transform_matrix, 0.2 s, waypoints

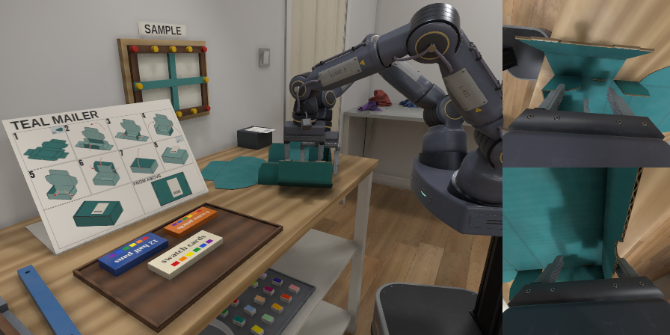R 495 61 36, 0 34 -94, -100 1 0, 90. L 542 127 80, 0 -11 -99, 100 -1 0, 81. Base. Camera 520 1066 380, 18 -93 -32, -98 -18 -2
right matrix: -0.008 -1.000 0.002 0.495 -0.940 0.008 0.341 0.061 -0.341 0.000 -0.940 0.036; gripper: 0.090
left matrix: 0.006 1.000 -0.003 0.542 0.994 -0.007 -0.108 0.127 -0.108 -0.003 -0.994 0.080; gripper: 0.081
base: 0.000 0.000 0.000

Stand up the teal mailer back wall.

right matrix: -0.007 -1.000 0.005 0.499 -0.940 0.008 0.342 0.063 -0.342 -0.002 -0.940 0.017
left matrix: 0.009 1.000 0.003 0.540 0.995 -0.009 -0.104 0.128 -0.104 0.004 -0.995 0.075; gripper: 0.082
